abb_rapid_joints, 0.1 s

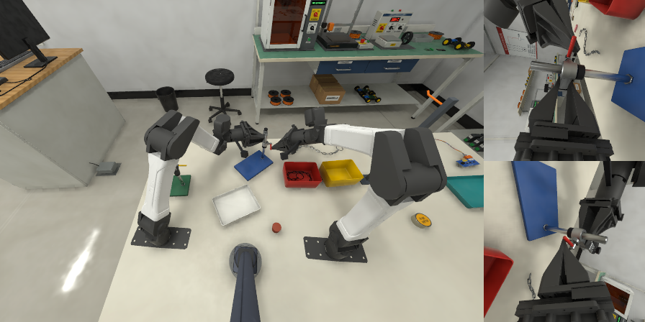R joints 13 6 119 14 56 56, 414 -91 111, 40 67 -63, 31 55 78, 0. L joints 25 36 113 -52 44 84, 462 -54 115, 32 -94 -9, -2 8 -100, 16. Camera -85 5 639, 62 4 -78, 7 -100 0
T_ROB_R: MoveAbsJ [12.7,6.1,119.4,13.7,55.9,55.9], vmax, fine, tool0;
T_ROB_R: g_MoveTo 0.0;
T_ROB_L: MoveAbsJ [24.8,36.3,112.5,-51.7,43.9,84.3], vmax, fine, tool0;
T_ROB_L: g_MoveTo 15.9;

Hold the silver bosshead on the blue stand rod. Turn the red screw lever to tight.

T_ROB_R: MoveAbsJ [12.7,6.1,119.4,13.7,55.9,55.6], vmax, fine, tool0;
T_ROB_L: g_MoveTo 55.9;
